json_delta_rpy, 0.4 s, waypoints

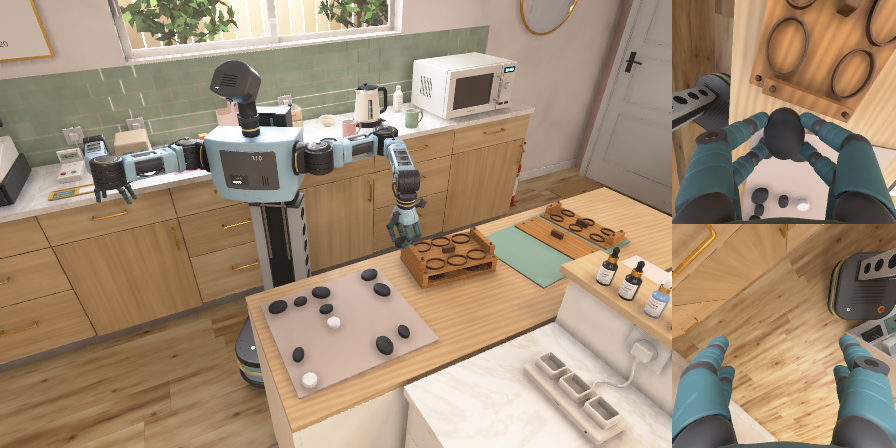R 78 -591 181, 0 0 -100, 0 100 0, 112, tips 19 -66 131, 19 66 131, -19 66 131, -19 -66 131. L 186 530 137, 0 -1 -100, 71 71 0, 29, tips 19 23 130, 19 -23 131, -19 -24 131, -19 24 131. Base. Camera 1302 514 916, -83 -16 -54, -16 99 -4

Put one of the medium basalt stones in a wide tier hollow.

{"right": {"position": {"x": -0.2, "y": 0.3, "z": 0.2}, "rotation": {"roll": -0.1, "pitch": 0.0, "yaw": 0.0}}, "left": {"position": {"x": -76.9, "y": 103.7, "z": -8.0}, "rotation": {"roll": 0.6, "pitch": 0.2, "yaw": -15.3}, "grip": 0.13, "thumb": {"thumb_x": 0.3, "thumb_y": -12.6, "thumb_z": -3.6}, "index": {"index_x": 0.0, "index_y": 20.8, "index_z": -7.9}, "middle": {"middle_x": 0.0, "middle_y": 20.9, "middle_z": -7.9}, "ring": {"ring_x": 0.0, "ring_y": -22.6, "ring_z": -7.9}}, "base": {"forward": -0.1, "left": 0.1, "turn_left": 0.0}}
